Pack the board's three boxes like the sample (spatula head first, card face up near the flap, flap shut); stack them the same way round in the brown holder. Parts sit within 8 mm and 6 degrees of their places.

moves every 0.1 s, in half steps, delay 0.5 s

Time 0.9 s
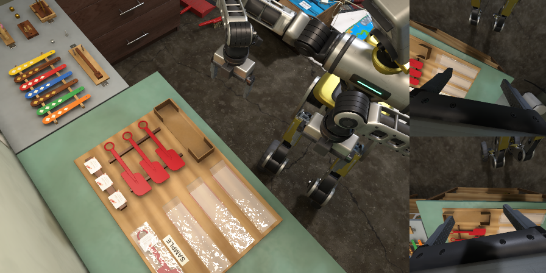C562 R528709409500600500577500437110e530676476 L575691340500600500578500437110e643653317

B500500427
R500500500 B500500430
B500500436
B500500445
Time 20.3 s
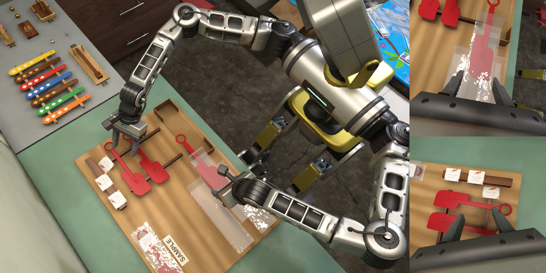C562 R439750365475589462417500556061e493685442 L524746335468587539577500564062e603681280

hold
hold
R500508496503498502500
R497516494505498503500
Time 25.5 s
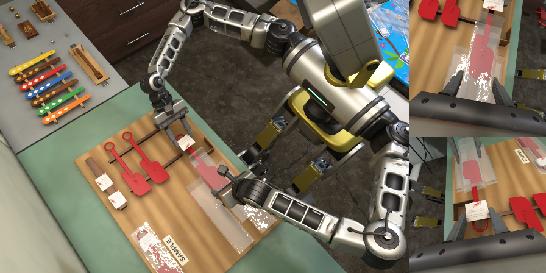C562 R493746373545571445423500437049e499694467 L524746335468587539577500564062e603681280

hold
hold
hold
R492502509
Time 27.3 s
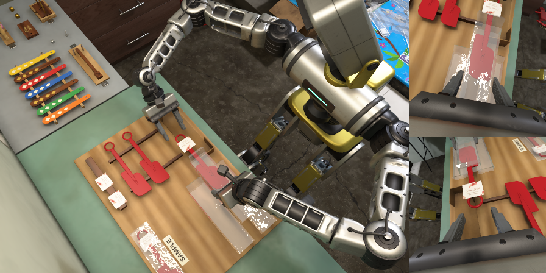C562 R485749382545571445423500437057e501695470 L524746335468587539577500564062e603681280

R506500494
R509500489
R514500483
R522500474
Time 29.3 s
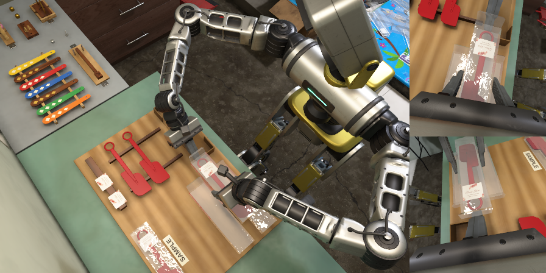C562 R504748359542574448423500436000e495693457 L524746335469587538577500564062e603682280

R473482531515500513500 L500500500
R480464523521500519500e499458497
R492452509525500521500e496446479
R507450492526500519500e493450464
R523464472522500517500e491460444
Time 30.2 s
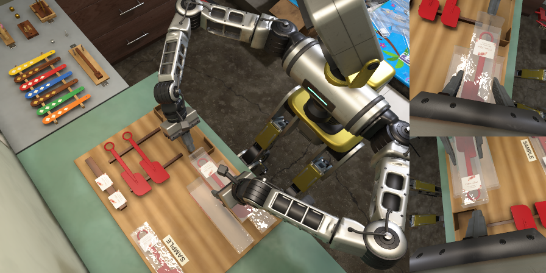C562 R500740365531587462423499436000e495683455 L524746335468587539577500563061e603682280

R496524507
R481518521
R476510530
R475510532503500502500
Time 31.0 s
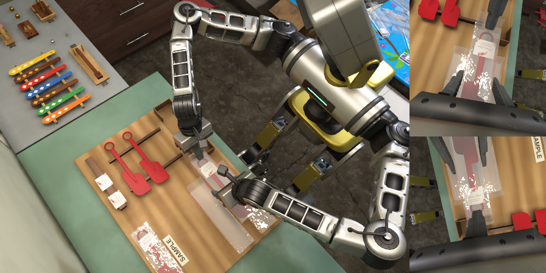C562 R505742359521594473423499437000e493680446 L524746335469587539577500564061e603681280

R505530496517500514500
R505524491514500512500e500490461
R507520492509500508500e501492466
R509510489
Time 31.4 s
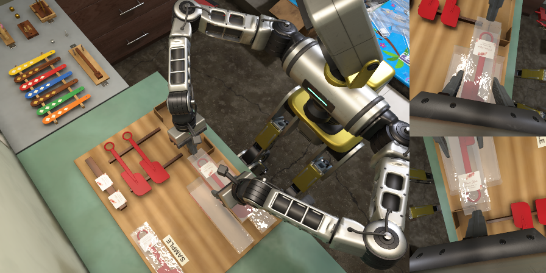C562 R501745363517596480423500436000e493680445 L524746335469587539577500563061e603681280

R511502485
R515498481
R519496479
R515496481
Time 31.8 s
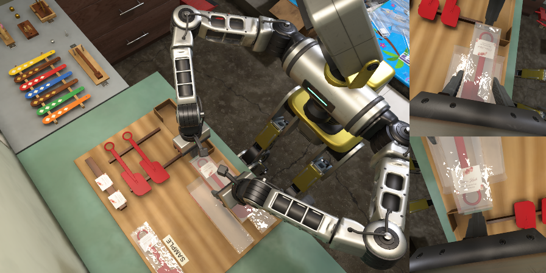C562 R502752362507599492423500436000e493678436 L524746335468587539577500563061e603682280

R512496486
hold
hold
R505494496
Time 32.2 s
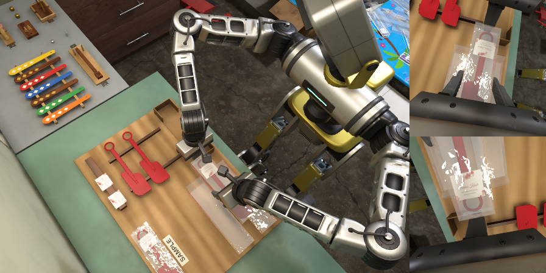C562 R504752360506600493423500437000e493678433 L524746334469587538577500564061e604682280

R497492505495498497500
R481490517493498496500
R462490526490498497500
R438492527488498497500 L497502505
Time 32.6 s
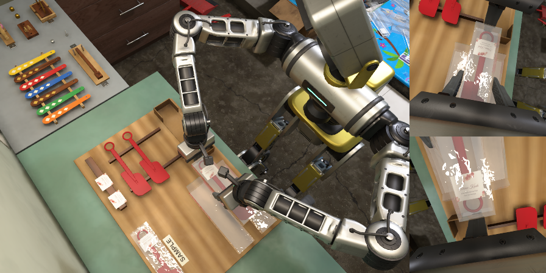C562 R504752359506600493422500437000e493678432 L525746334469587538577500564061e604681280

R421494521482498499500 L493502512
R407498513479496500500 L482502531499500502500
R400500509477494500528 L471504550e452486528
R397500507477496500500 L460506569497500501500e436488539
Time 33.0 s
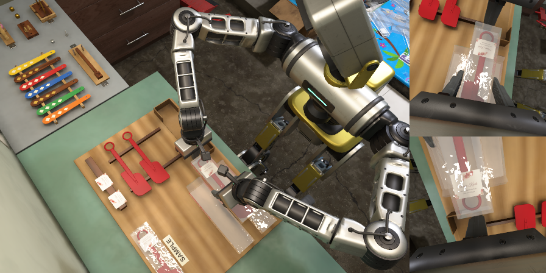C562 R498750363508599487423498436000e493679439 L524746335468587539577500564061e603682280

R397498507477496500500 L453506581496500502500e427494550
R398500506477496500500 L451508589498500503500e424498560
R398498506477498500500 L449508588
R399498507477498500500 L449508588498500503500
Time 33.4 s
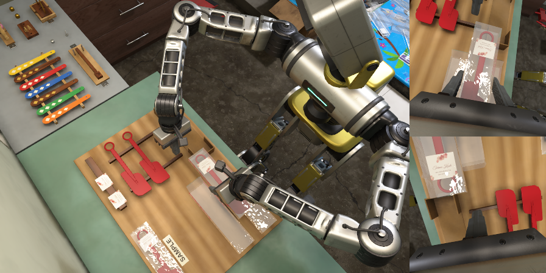C562 R481750366509596474425489434006e494683448 L520747342468587539577500563061e597681283

R402500506477498500500 L449508588
R415500507479500500500 L449506588498500503500
R433500505487500499500 L449506588498500503500
R459498504493500500500 L454506584
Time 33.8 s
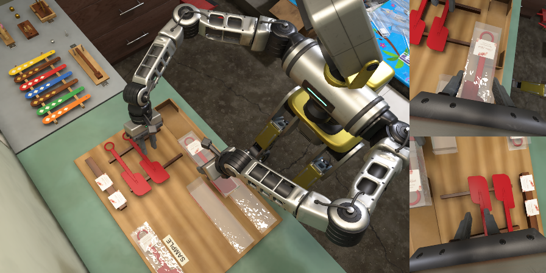C562 R459749367510590459426479436028e493689449 L510748360467587537577503563061e581680296

R481500501 L456506576498500503500
R493500500497500501500 L467504557
L479502536
L489500515
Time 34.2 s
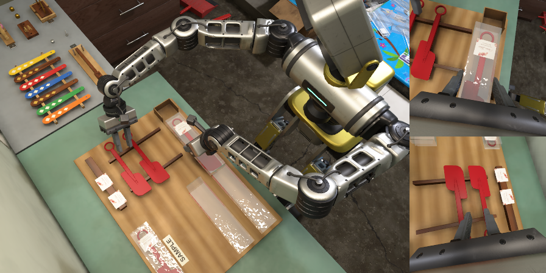C562 R441749369512583446427470439028e493695440 L499750379465587535577505563061e568682312

hold
hold
L502506501495500509508
L502512504489502515500
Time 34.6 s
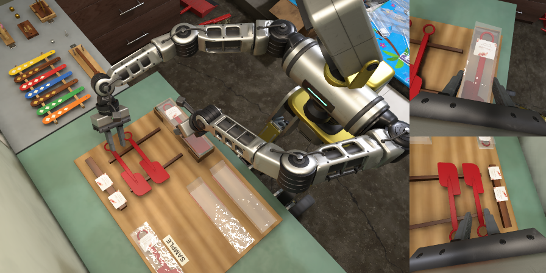C562 R438749369512582444427469439028e493696437 L491751392464587535577507563061e562686326

L502512504491502511500
L501510503
L505508503
L508506507
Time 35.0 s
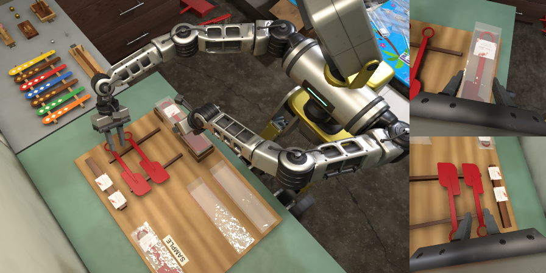C562 R438749369511582444427469439028e493695437 L491752393462586533577509563061e562685326

L505508503506500494500
L500514500510500487500
L498526499512500486500
L498532499511500488500
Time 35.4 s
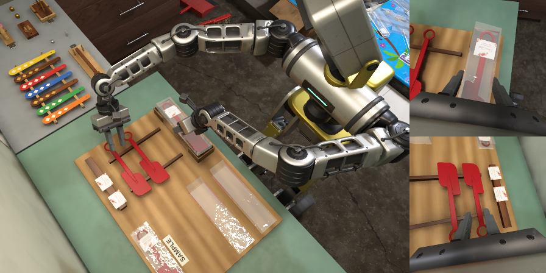C562 R438749369511582444427469439028e493695437 L492754394458586530577516562062e562684327

L498528499508500491500
L498520496504500493500
L498510499
L500504500500500500514
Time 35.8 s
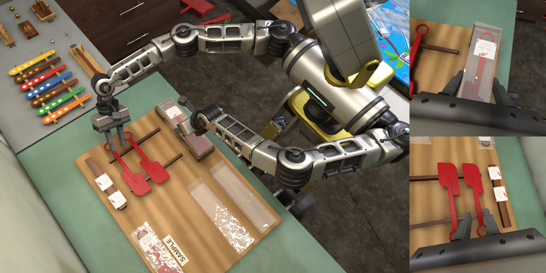C562 R438749369511582444427469439028e493695437 L492757394464586536578506562062e562689327

hold
hold
hold
hold
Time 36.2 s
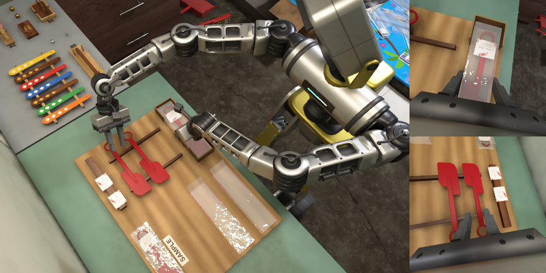C562 R438749369511582444427469439028e493695438 L492762394469587539578500563062e562694327

hold
L500488500
L501476498
L503460495
L510452487
L526458467e517458454
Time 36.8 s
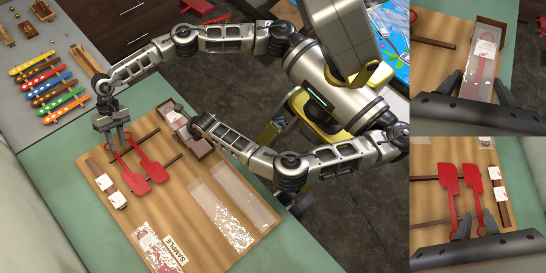C562 R438749369511582444427469439028e493695438 L492762394469587539578500563076e562694327

L543472449
L556484431
L565494420
L567498416501498498500
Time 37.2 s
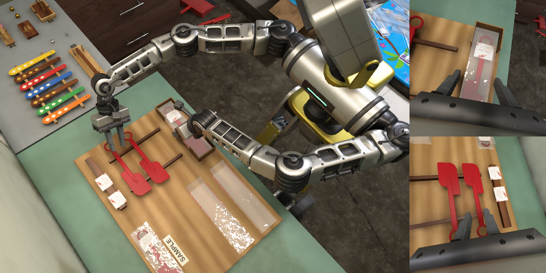C562 R438749369511582444427469439028e493695437 L493754392468587539578500563076e563689324

L567500416
L567500416
L568500414e576486428
L568498414
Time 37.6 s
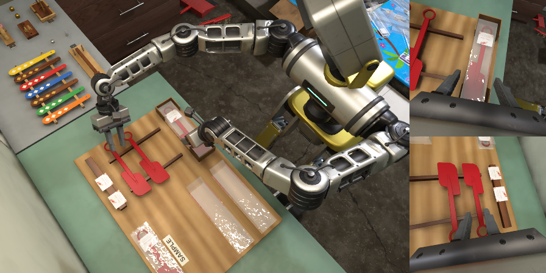C562 R438749369511582444427469439028e493695437 L504750378468586539578501563076e571682308

L569498417
L567500416
L567500416
L565500420e594502462
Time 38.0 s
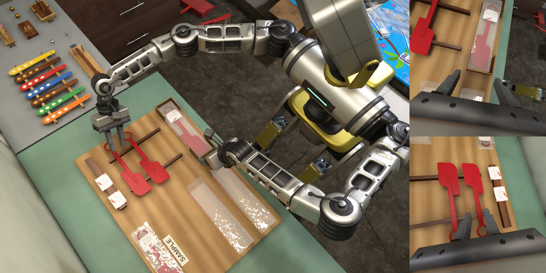C562 R438749369511582444427469439028e493695437 L519750360468586539577500563076e586679292

L558498427
L544498444
L530500464
L513502485
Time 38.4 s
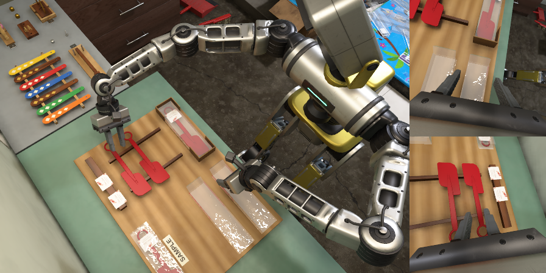C562 R438749369511582444427469439028e493695437 L533749342468586539577500563076e606679279

L503502495
hold
hold
R501510494 L499512502
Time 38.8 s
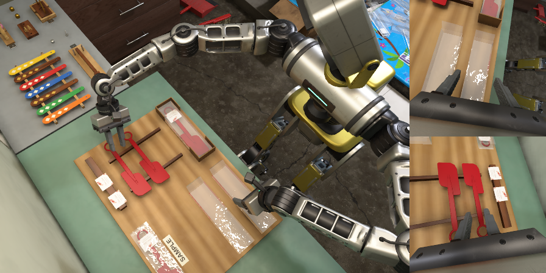C562 R438749369511582444427469439028e493695437 L543749330468586539577500563076e621680275

R503522488502502501497 L497524505500498500497
R503538479 L494542506
R502544473500502500497 L493550508500500500497
R502542473 L496546507
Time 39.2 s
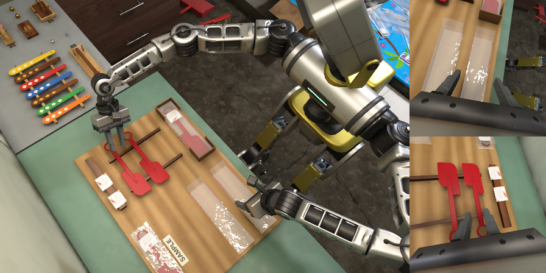C562 R438749369511582444427469439028e493695437 L544749329468587539577500563076e622680275

R502532480500500500497 L497534505499500502497
R502518489 L497518501
R500508496500500500497 L499508502500500500497
hold
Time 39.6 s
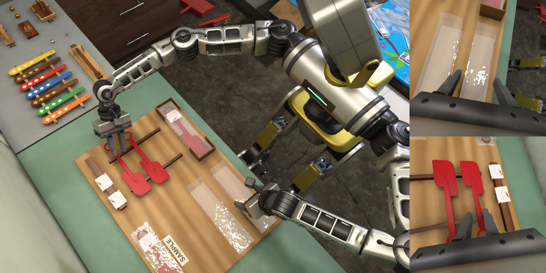C562 R439757364511582444426469440022e493699433 L543759331469587539577499564070e618684275

R500502500500500500497 L500500500500500500497
R500500500
L500500500500500500497
R500498500500500500496 L500498500
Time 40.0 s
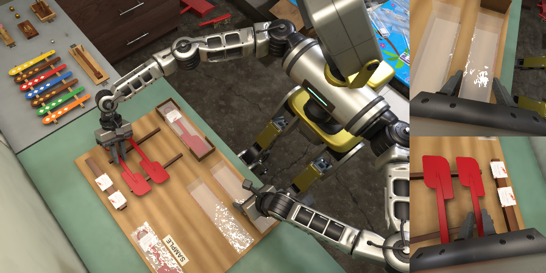C562 R439761362511583445426469440016e494701429 L542762331468587539577500564064e617686275

R503490499 L500488500500500500496e499490502
R506478501 L497476501e499480502
R515462506 L488462505
R524452514 L474452506
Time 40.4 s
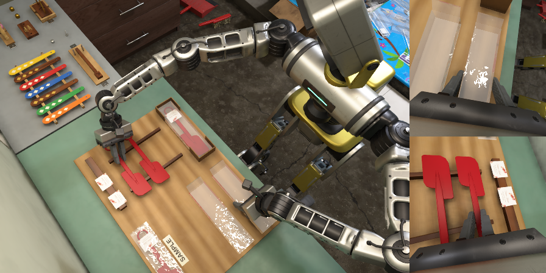C562 R439761362511583445426469440014e494701429 L542762331468587539577500564062e617686275

R540458530e499464582 L450450510
R556466544 L433454517
R571478557 L432462518
R579486564 L442472513
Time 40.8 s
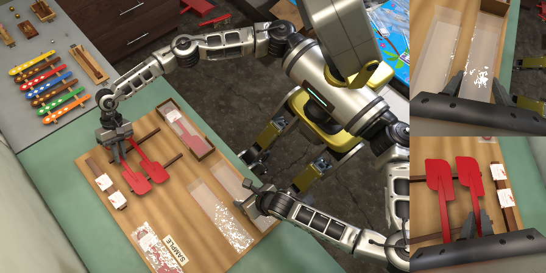C562 R441755362510583445426469440014e493699433 L541756332468587539577500564061e616683275

R581488568 L464484507
R581488568 L485494503
R579488564 L496498500
R572490560
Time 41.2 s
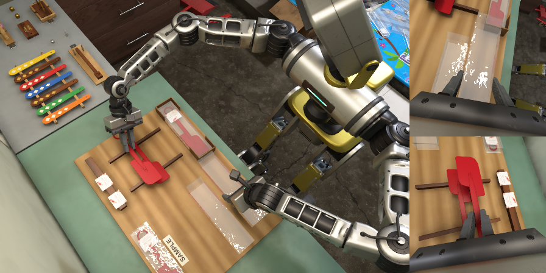C562 R452749371510583445426469440014e494692454 L529748334469587539577500564061e607680279

R553494544 L500500500
R534496529
R515498513501498498500
R504500505
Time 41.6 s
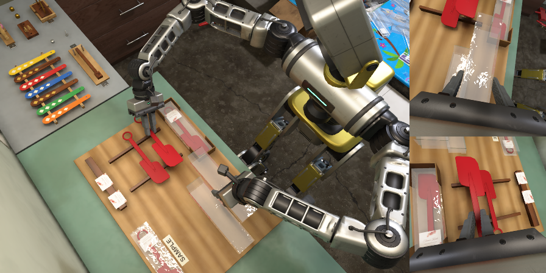C562 R469746385510582444426469440014e503691475 L524746335468587539577500564061e603680281

hold
hold
R504500493
R510500487
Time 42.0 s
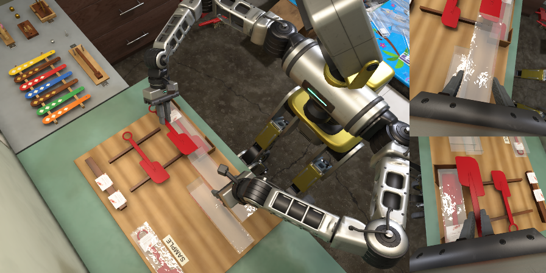C562 R477745392511583445426469440014e509691483 L524746335468587539577500564061e603680281

R516500479
R523500472
R532500461e486494485
R539500453e484494479
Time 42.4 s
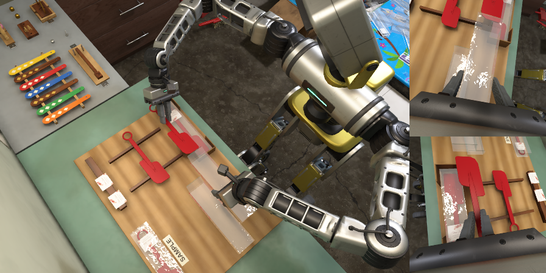C562 R477745391511583445426469440014e509691483 L524746335468587539577500564061e603680281

R544500444e479496472
R548502440e477498464
R551502439e476496461
R550502441e476496458
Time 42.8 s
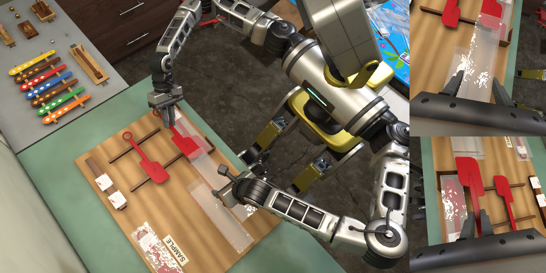C562 R483745384511583445426469439014e507690481 L524745335468587539577500564061e603680281

R543502449e479498460
R536504458e483498465
R523502472
R513500482
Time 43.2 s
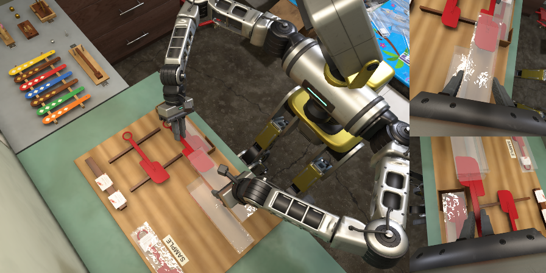C562 R492746373511583445426469439014e502689473 L524746335468587539577500564061e603679281

R507500492
hold
hold
hold
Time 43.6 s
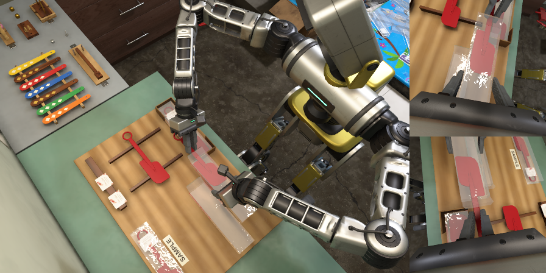C562 R500747364511583445426469440014e498689465 L524746335468587539577500564061e603680281

R500500500500498500512
hold
hold
hold
R500496500
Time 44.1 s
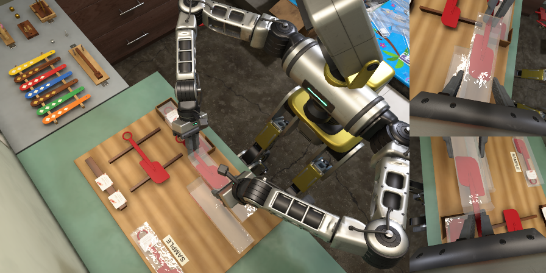C562 R501746363511583445426469440014e498689464 L524746335468587539577500564061e603680281

R500488500
R500472500
R498454499
R493452500500506500500
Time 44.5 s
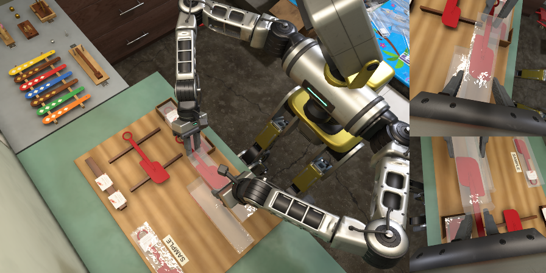C562 R501746363512583445427469439026e498689464 L524746335468587539577500564061e603680281

R483460497499514497500
R467478493500522493500
R452496491501532491500
R442510488499540490500
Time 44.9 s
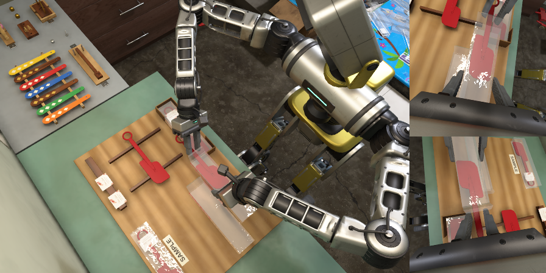C562 R501741363511583445427469439026e498687465 L524745335468587539577500564061e603680281

R440516488497542489500e496498491
R438518487497542489500
R436518486497542489500
R438520487494544490535
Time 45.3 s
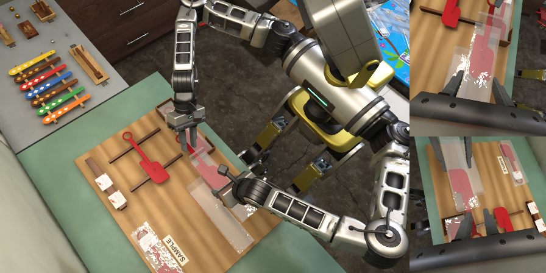C562 R494735362506582443417472452026e498686465 L524746335468587539577500564061e603680281

R437518489493544492500
R438516487493542492500
R438516487493542492500
R438518487491542492500
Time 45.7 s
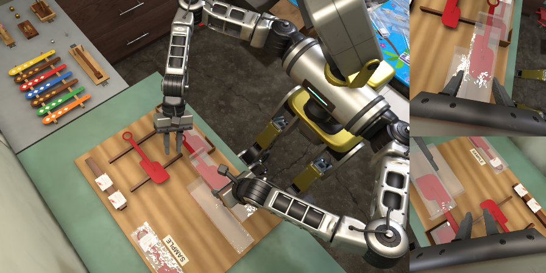C562 R481739359495581442404480481026e497686461 L524746335468587538577500564061e603679281

R438516487490542494500
R438516487491542495500e494506471
R438516487490542497500e491504467
R438516487489542498500
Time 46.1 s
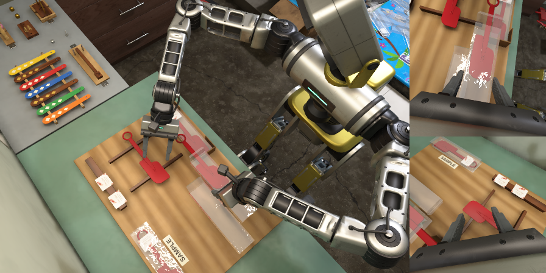C562 R467743356481579442402486513061e495688457 L524746335468587539577500564061e603679281

R437516489489544498500
R438516487489542498500
R441516489489538498500
R452514491491532499500
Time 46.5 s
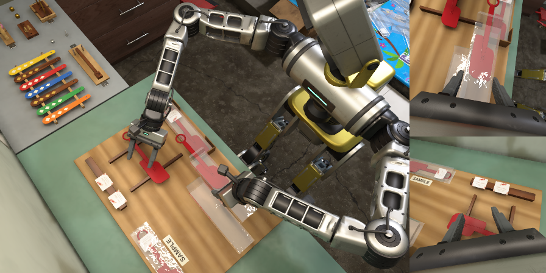C562 R454747353466576444410492543061e494689451 L524746335468587539577500564061e603679281

R466508494493524500500
R483504497497514501500
hold
hold
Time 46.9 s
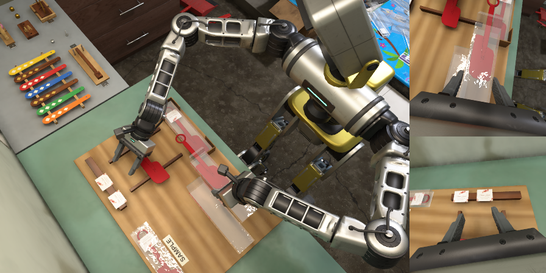C562 R439751351450572452429499571061e493693443 L524746335468587539577500564061e603679281

R500500500
hold
R498504496
R493512492
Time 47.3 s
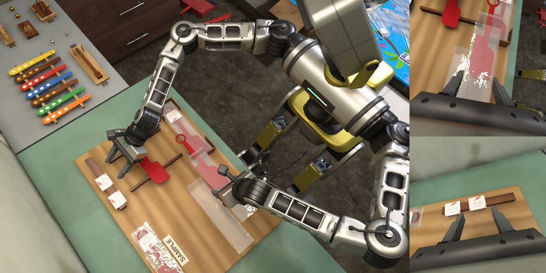C562 R436751350446571455436500577061e493695440 L524746335468587539577500564061e603680281

R486520488
R481530485
R480532482499502502500
R481526485
R487518490
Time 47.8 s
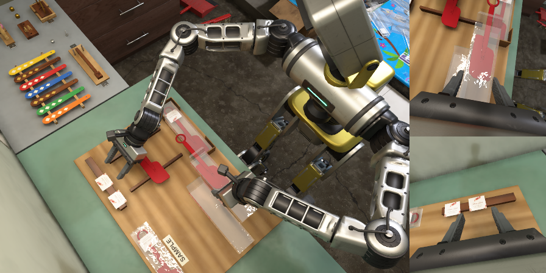C562 R435753349446571455436500577061e493696438 L524746335468587539577500564061e603680281

R494508494
R497504498
hold
R500500500
